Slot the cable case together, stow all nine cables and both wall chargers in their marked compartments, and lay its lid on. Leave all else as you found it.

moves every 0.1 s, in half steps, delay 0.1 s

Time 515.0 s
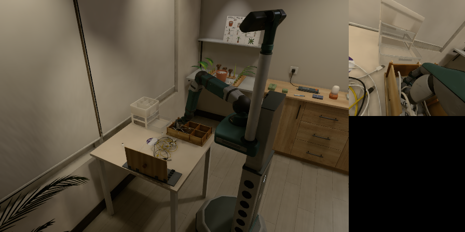C530 R504772666475596486469506595021t516531624i525566626m507567626e548637626

R502496501i499505500m499505499
R504496500t500497500
R507492500
R506488501500502500500
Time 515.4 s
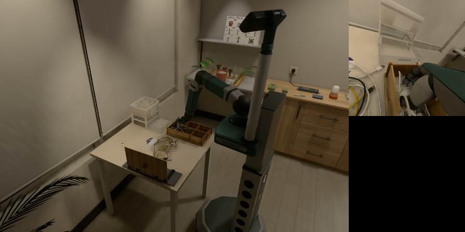C530 R505771666475596486469506595034t515522625i524571626m506571625e548637626

R505480503
R505474503
R505466499
R503458490
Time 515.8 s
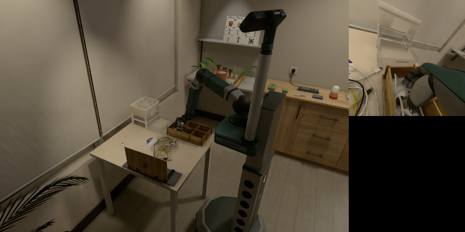C530 R506767667475596486470506595034t515523625i524571626m506572625e549633625

R498450476500496500500
R492446465500494500500
R494464474
R497486489
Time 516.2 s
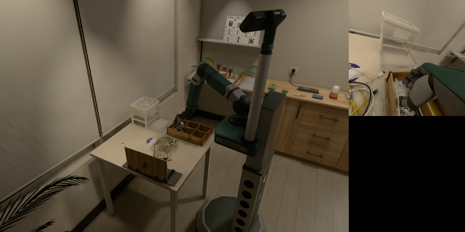C530 R505757662475596486468505595034t515523625i524571626m506572625e550624622

hold
hold
hold
hold
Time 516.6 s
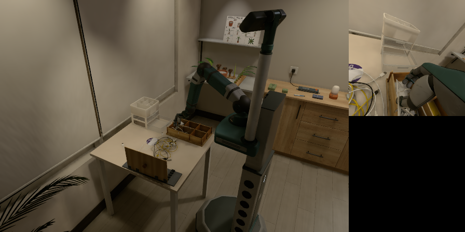C530 R505756661475596486468506594034t515523625i524571626m506572625e550622621

R500466500
R500430500
R505410503498498496500
R517418507495496488500
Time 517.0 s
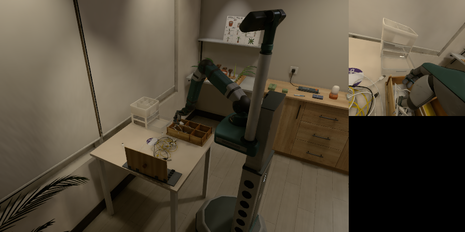C530 R506745661476596485468506594034t515523625i524571626m506572625e553612617

R538442522489490475500
R561464535482484464500
R574478541474480457500
R579482544470476457500
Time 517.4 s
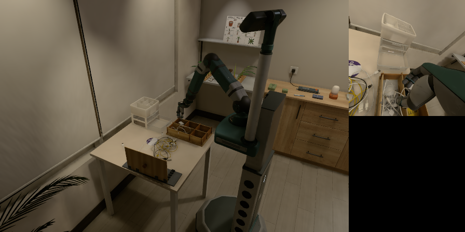C530 R517736667499596473462525589034t515523625i524571626m506572625e561605617

R581486545467474462500
R577488543467476469500
R553492528477484480500
hold
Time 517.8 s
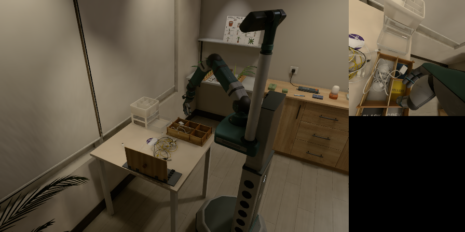C530 R532733673524587457458549576034t515523625i524571626m506572625e565608622

hold
R500500500
hold
hold
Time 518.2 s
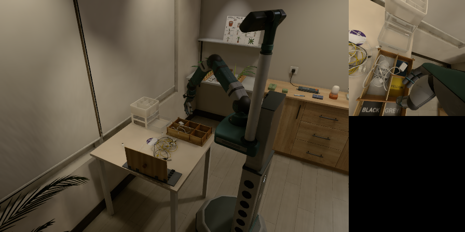C530 R533733674526586455457551574034t515523625i524571626m506572625e566609624

hold
R499502502
hold
hold
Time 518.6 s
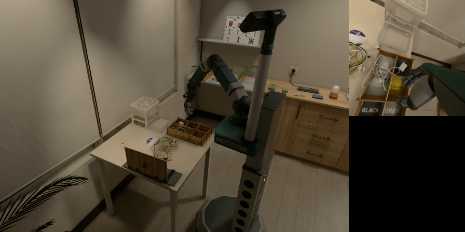C530 R533733674526586456457551574034t515523625i524571626m506572625e566610624

hold
R476510493496464495500t500504500i500496500m500496500
R453520489490426490500t500506499i500497499m500498499
R438526487489408487500t500503500i500497500m500496500
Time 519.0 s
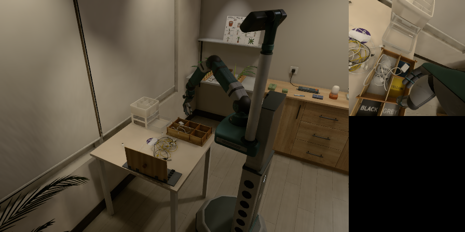C530 R531734673535584459447554566030t515524625i524569626m506570625e564611624

R439526485488406488500t500505499i500497499m500498499
R442526485487406490500t500499500i500499500m500499500
R445526484486406492500
R445526484483406493500m500500501
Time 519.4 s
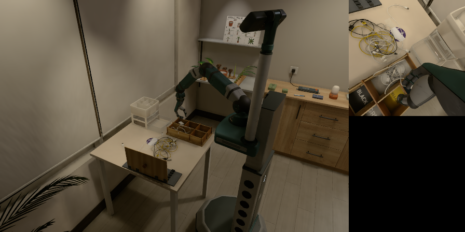C530 R518740671563577489423563507025t515527624i524567625m506567625e551626624

R447526483482408494500t500499500
R454534487481412496500
R464544491482420499500
R489552498488450500500
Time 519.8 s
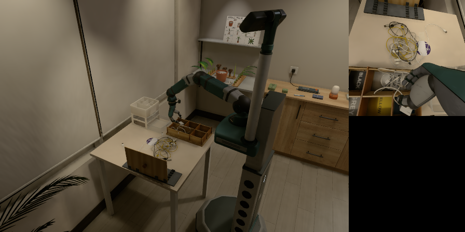C530 R508747670562576519438563454026t515526624i524567625m506567626e543641622

R509552505
R515534506
hold
R500502500
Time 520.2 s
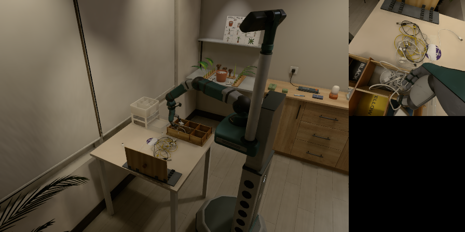C530 R509754670560577522441562447026t515526624i524567625m506567626e543647623

R500500500
R502502501
R509510505500502500500
R515518506500504500500
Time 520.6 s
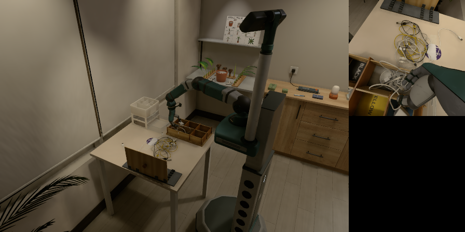C530 R510754670560577522441562448026t515526624i524567625m506567626e543647624

R517522507500504500500
R517520507500504500500
R515518506
R513516505500502500500
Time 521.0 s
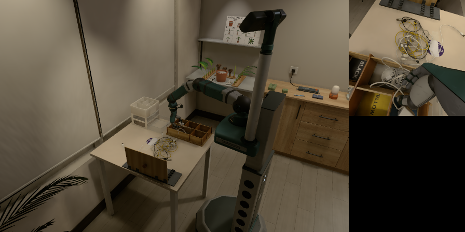C530 R513759672561577521440562449026t515526624i524567625m506567626e545650625

R508510502
hold
R500500500
hold
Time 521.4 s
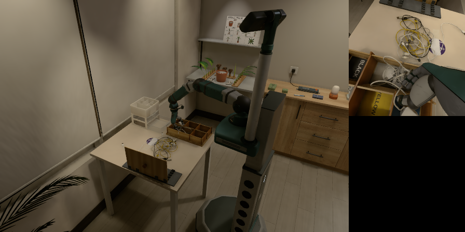C530 R514760672561577520439562450026t515526624i524567625m506567626e545651626

hold
hold
hold
R499500497
hold
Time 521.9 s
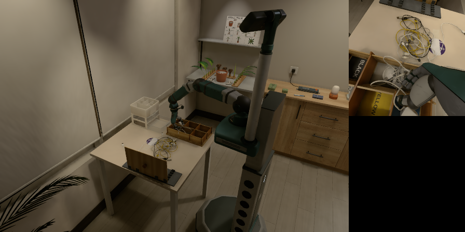C530 R514760672561577520439562450026t515526624i524567625m506567626e545651626

hold
hold
hold
Rt500504500i500496500m500495499
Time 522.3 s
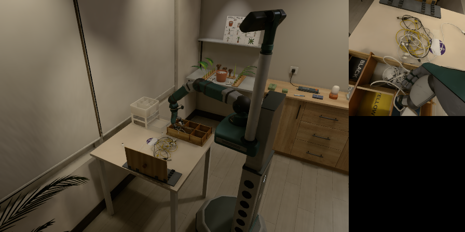C530 R514760672561577520440562450026t515526624i524567625m506567626e545650626

hold
Ri500496500m500495500
Rt500503500i500496500m500496500
Rt500503500i500496500m500496500
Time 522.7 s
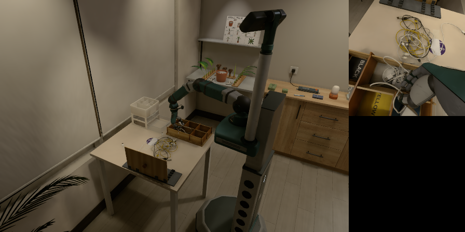C530 R514760672561577520440562450017t516530624i524562625m506561625e545651626

Rt500503500i500495500m500495500
Rt499503500i500495500m500496500
Rt499503500i500495500m500496500
Rt500504500i500495500m500495500
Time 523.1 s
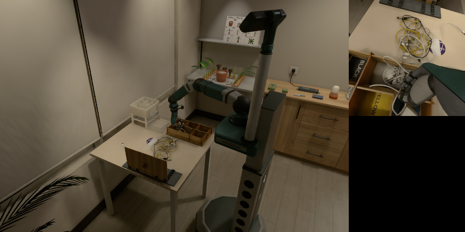C530 R514760672561577520440562450008t515534624i524556625m506556625e545651626

Rt500504500i500495500
Rt500504500i500494500m500495500
Rt500504500i500494499m500495500
Rt500504500i500494498m500495500
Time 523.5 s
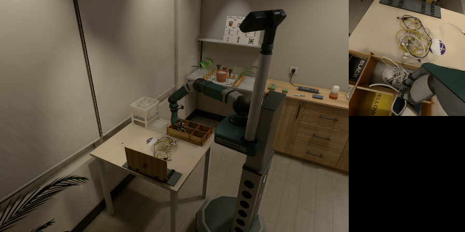C530 R514760672561577520440562450000t515537624i524551626m506551625e545651626

Rt500505500
Rt500505500
Rt500507499
Rt500507499i499499500
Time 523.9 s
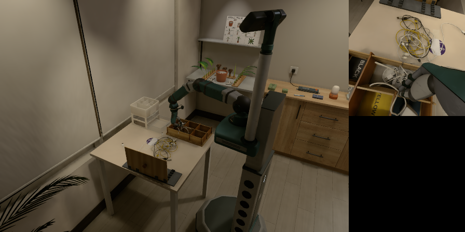C530 R514760672561577520440562450000t515540625i525548625m506549626e545651626

Rt500506499i499502501
Rt501509497i498498499m500495497
Rt501515494i497494497m499491495
Rt501518493i497492497m499490495
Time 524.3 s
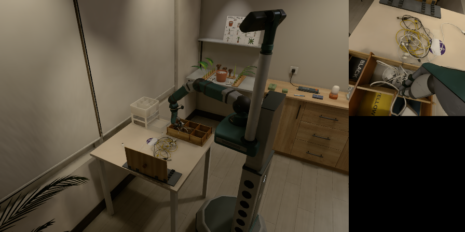C530 R514760672561577520440562450000t516542625i524549625m507549626e545651626

hold
Rt501517493i498492497
hold
hold
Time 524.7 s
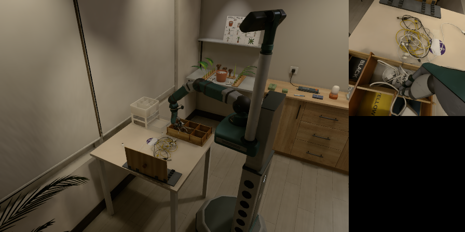C530 R514760672561577520440562450000t516542625i523549625m508548626e545651626

hold
hold
hold
R500498500
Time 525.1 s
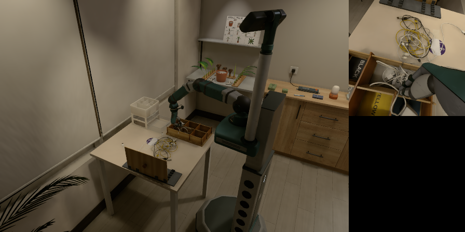C530 R514760672561577520440562450000t516542625i524549625m508548626e545651626

R500494500
R500488500
R500484500
R500482500
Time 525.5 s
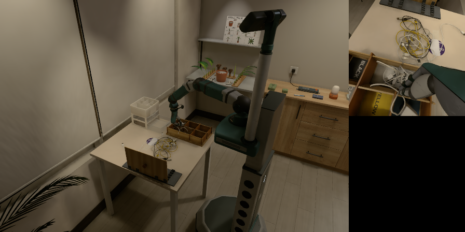C530 R514758672561577520440562450000t516542625i524549625m508548626e545649626

R500488500
hold
hold
hold
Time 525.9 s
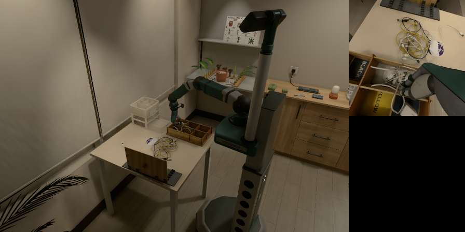C530 R514757672561577520440562450000t516542625i524549625m508548626e545647625

Rt499501500i500501500m498503499
Rt500500499i500502500
Rm498503500
Rt500503498i500499499m499500499
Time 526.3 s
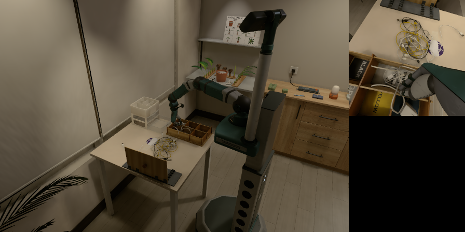C530 R514757672561577520440562450000t516542624i524551626m506551625e545647625

Rt501505498i500498499m500498499
R497498498503506502500
R485496489521530512500
R473492479534554525500
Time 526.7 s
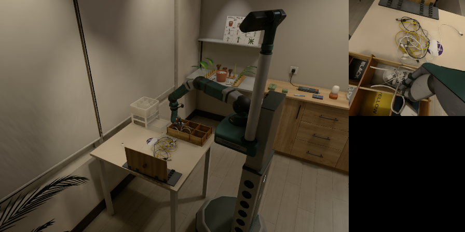C530 R513757671560577520434562458000t516543624i525551625m506551625e545644625

R467488474540566535500
R470490476536568542500
R475496483529568545500
R481500489523568548500
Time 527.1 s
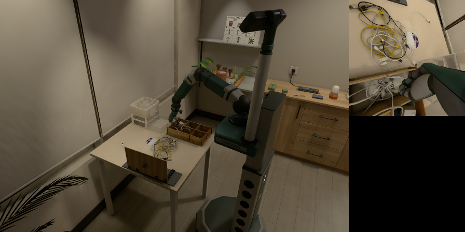C530 R507756667549586515413548504000t516543624i525551625m506550625e546630621

R487504495519568551500
R492510498514566555500
R497522501509558552500
R500532504506546545500t500504499i499496499m500494499
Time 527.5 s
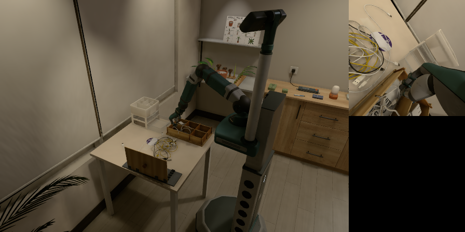C530 R504758666516598509417509555000t516543624i525551625m506550625e547624620

R501540505504528528500t500510497i498493498m499491498
R504542505504512514500t501516495i497491497m499489496
R506542506501504505500t501517494
R506542506501504503500
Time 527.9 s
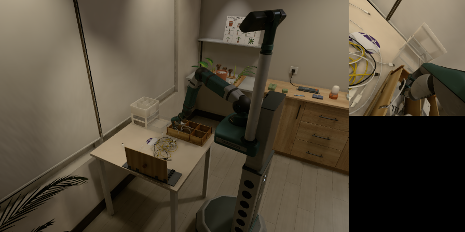C530 R504766667504599509425497566000t516543624i524549625m507547626e547632623

R504544505501504503500i497492497
R504538505
R503524502502502501500
hold
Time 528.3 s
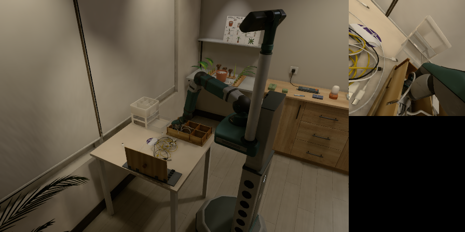C530 R504774668503600510426496567000t516543624i524550626m508547626e546639625

hold
R501500498500500500500
Rt500513495i498495498m498495496
R501500498t499500499i500505501m499506499
R503500499t499486500i500514500m501517500
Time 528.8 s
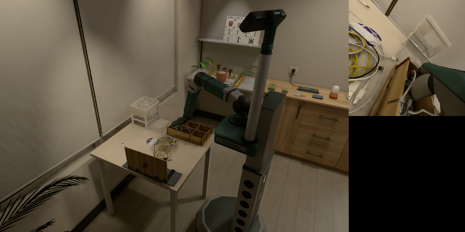C530 R505774668503599510426495567000t516543624i524550626m507548625e546639625

R504500498t499483500i500512499m501520501
R504498498t499485500i500514500m499514500
R502496497t500492500i500508500
R504496498t500496500m499502500
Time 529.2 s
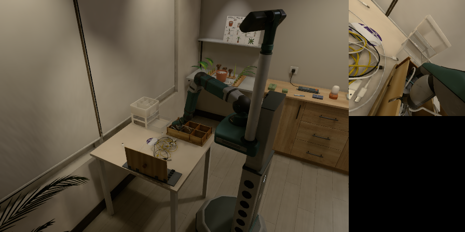C530 R505774667503599510426495567023t515528624i524565626m507567625e546639625

R504496498
R503492499
R501488498
R502480497
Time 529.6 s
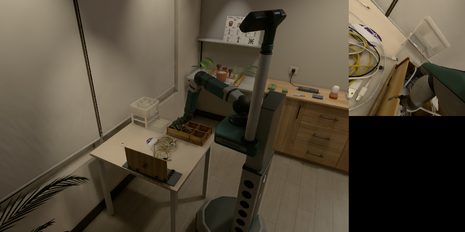C530 R506772667503599510426495567027t515526624i524568625m506568625e546638624

R505474496
R505466496
R504458498
R503442499
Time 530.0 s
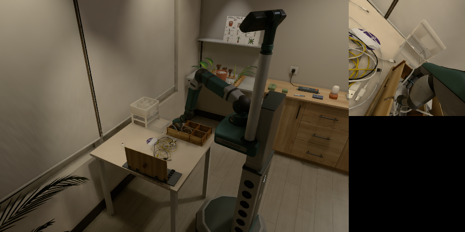C530 R507765666503599510426495567028t515525624i524568625m506568625e548631623

R501432498
R501452498
R500480500
hold
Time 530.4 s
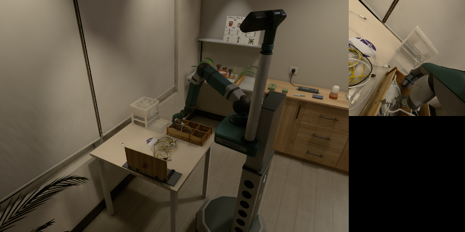C530 R507756666502599510426495567028t515525624i524568625m506568625e549622621

hold
hold
R500460500
R503420502498502499500
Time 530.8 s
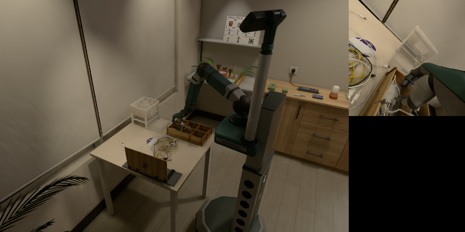C530 R507754666503599510426496567028t515525624i524568625m506568625e550620620

R517404507490506494500
R538418515478512487500
R565444528462524478500
R587466537448532470500
